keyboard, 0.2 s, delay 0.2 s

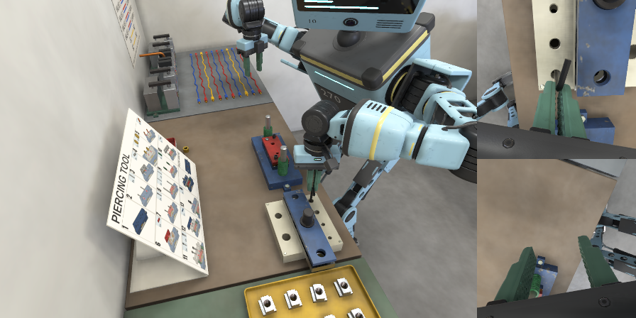R 25 465 1032, 0 100 -1, 75 0 66, 50. L 165 592 543, -1 99 -12, -100 -1 6, 5. Camera 681, -5 66 75, 100 7 0

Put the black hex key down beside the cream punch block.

L> z24
